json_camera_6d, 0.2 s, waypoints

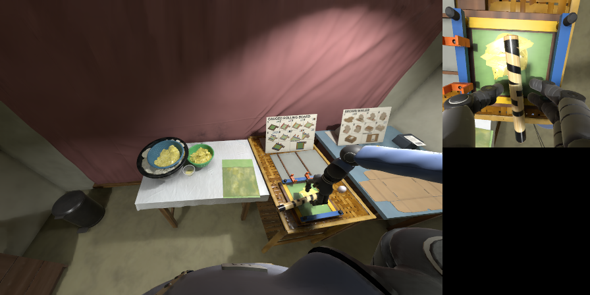R 529 282 868, 0 67 74, 14 73 -67, 48, tips 0 -36 176, 15 35 178, -15 35 178. Base. Camera 935, -1 -70 -72
{"arm": {"position": [0.529, 0.282, 0.868], "rotation": [0.989, -0.107, 0.098, 0.145, 0.731, -0.667], "gripper": 0.048, "thumb": [0.000, -0.036, 0.176], "index": [0.015, 0.035, 0.178], "middle": [-0.015, 0.035, 0.178]}, "base": [0.000, 0.000, 0.000]}

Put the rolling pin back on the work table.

{"arm": {"position": [0.525, 0.284, 0.867], "rotation": [0.989, -0.111, 0.094, 0.145, 0.717, -0.682], "gripper": 0.048, "thumb": [0.000, -0.036, 0.176], "index": [0.015, 0.035, 0.178], "middle": [-0.015, 0.034, 0.178]}, "base": [0.000, 0.000, 0.000]}
